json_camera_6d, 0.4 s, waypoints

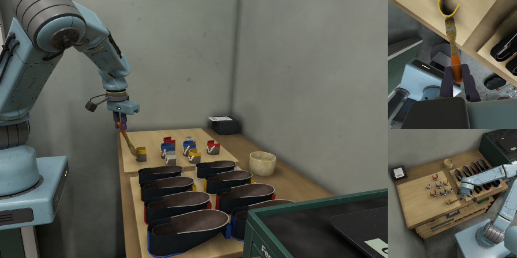R -252 -14 890, -3 92 38, 88 20 -42, 16. Camera 416, 3 -96 -28
{"arm": {"position": [-0.252, -0.014, 0.890], "rotation": [0.467, -0.323, 0.824, 0.884, 0.201, -0.422], "gripper": 0.016}}

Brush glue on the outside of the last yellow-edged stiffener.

{"arm": {"position": [-0.209, -0.028, 0.877], "rotation": [0.061, -0.367, 0.928, 0.996, 0.077, -0.035], "gripper": 0.000}}
